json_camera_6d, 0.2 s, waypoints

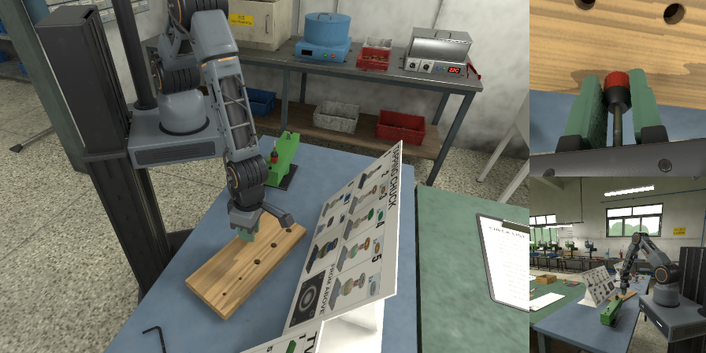R -39 137 757, -1 78 63, -34 59 -73, 22. Base. Camera 645, 1 -78 -63
{"arm": {"position": [-0.039, 0.137, 0.757], "rotation": [0.941, 0.222, -0.256, -0.338, 0.589, -0.734], "gripper": 0.022}, "base": [0.000, 0.000, 0.000]}

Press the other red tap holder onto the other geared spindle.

{"arm": {"position": [-0.039, 0.128, 0.749], "rotation": [0.942, 0.216, -0.255, -0.334, 0.588, -0.737], "gripper": 0.001}, "base": [0.000, 0.000, 0.000]}
